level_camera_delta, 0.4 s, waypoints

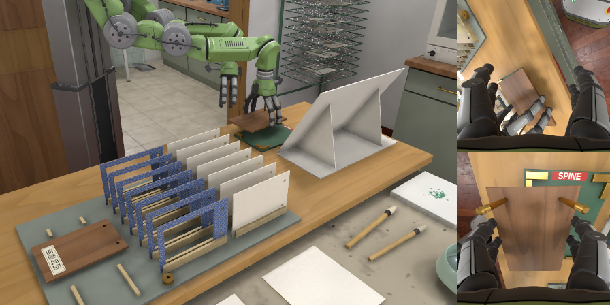R 134 593 1343, -1 100 0, 65 0 -76, 119, tips 18 -67 148, 18 67 147, -18 67 148, -18 -67 147. L 5 553 1373, -3 89 -46, -8 46 88, 126, tips 18 74 147, 18 -74 147, -18 -74 147, -18 74 147. Base. Camera 651, 1 49 87, 100 -2 0

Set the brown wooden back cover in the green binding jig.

R498499499500500500486t500525503i500461503m500461503r500541503 L498499499500500500500i500500500m500500500 B526524471
